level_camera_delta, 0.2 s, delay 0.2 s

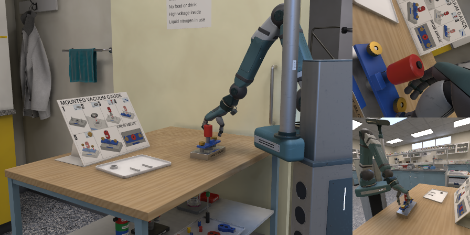R 170 365 1744, 8 96 27, -96 0 29, 34, tips 15 22 124, 24 71 125, 6 71 125. Base. Camera 455, 0 16 99, 100 1 0

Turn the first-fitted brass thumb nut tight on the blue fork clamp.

R501515501500500500499t500500500i500500500m500501500 B500500500
